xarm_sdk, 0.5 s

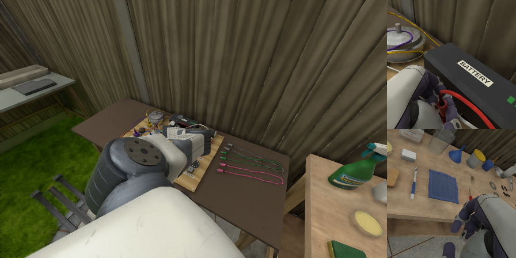R 392 -472 1201, 0 0 -100, 100 0 0, 6, tips 18 32 106, 18 62 108, 7 44 74, -10 40 66, -22 39 59. L 416 765 839, 66 7 -75, 9 -100 -2, 0, tips 19 -41 105, 19 -51 107, 7 -45 63, -10 -44 55, -22 -42 50. Base. Head 58 43. Camera 93 68 1558, 38 62 -69, 85 -52 0
right.set_servo_cartesian([392.0, -472.2, 1201.0, -179.7, 0.1, 89.9])
right.set_gripper_position(57)
right.move_thumb(18.1, 31.5, 106.2)
right.move_index(18.2, 62.4, 107.9)
right.move_middle(6.6, 43.5, 73.9)
right.move_ring(-9.8, 40.3, 66.0)
right.move_little(-21.5, 39.5, 59.4)
left.set_servo_cartesian([416.0, 765.4, 839.1, -178.7, -41.4, 4.1])
left.set_gripper_position(0)
left.move_thumb(19.0, -41.4, 104.8)
left.move_index(19.4, -50.8, 107.2)
left.move_middle(6.6, -45.2, 62.6)
left.move_ring(-10.0, -43.5, 55.4)
left.move_little(-22.0, -41.8, 50.4)
base.move(0.0, 0.0, 0.0)
head.move(58.4, 43.5)

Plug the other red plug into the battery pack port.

right.set_servo_cartesian([392.0, -470.8, 1201.7, -179.7, 0.2, 89.9])
right.set_gripper_position(59)
right.move_thumb(18.0, 31.3, 106.3)
right.move_index(18.2, 62.0, 107.4)
right.move_middle(6.6, 43.9, 73.6)
right.move_ring(-9.8, 40.2, 65.6)
right.move_little(-21.5, 39.5, 59.2)
left.set_servo_cartesian([413.1, 767.1, 833.8, -179.0, -31.9, 4.6])
left.move_thumb(23.0, -67.0, 83.5)
left.move_index(26.5, -25.6, 83.9)
left.move_middle(6.7, -44.9, 63.1)
left.move_ring(-10.1, -43.7, 55.3)
left.move_little(-21.7, -41.8, 50.8)
base.move(-0.1, 0.1, 0.0)
head.move(58.3, 43.5)
